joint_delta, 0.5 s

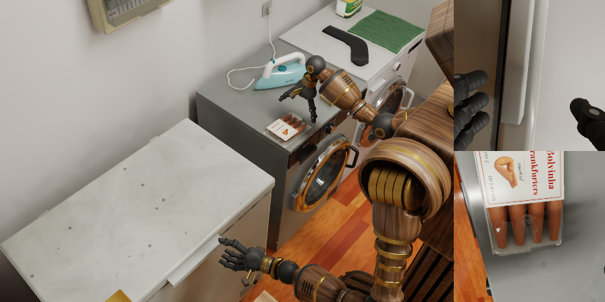R joints 34 -3 79 2 -104 4, 660 -201 956, 16 7 -98, 99 -4 16, 126, tips 0 -83 141, 23 82 142, 0 82 142, -23 82 142. L joints -26 20 91 -114 -26 -42, 464 440 842, 94 32 -11, 11 3 99, 79, tips 0 50 145, 23 -47 147, 0 -47 147, -23 -47 147. Torso joints 848. Camera -104 974 2199, 48 -47 -74, -71 -70 -2

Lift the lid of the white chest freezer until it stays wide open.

R600438320422487526500t500500500i500500500m500500500r500500500 L499500502503501497499t500500500i500500500m500500500r500500500
